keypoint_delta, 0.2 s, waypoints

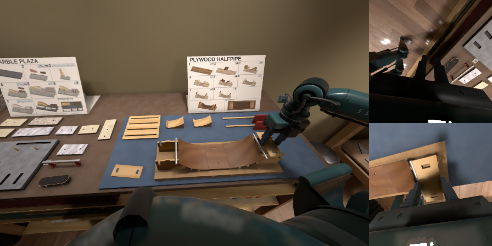R 314 398 301, -5 100 -1, 100 6 6, 47. L -500 365 65, 0 100 0, -44 0 90, 18. Base. Head -15 45. Camera 1378, 0 71 71, 100 0 0

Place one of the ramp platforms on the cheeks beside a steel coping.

R501501500505499501492499501 L500500500 B500500500
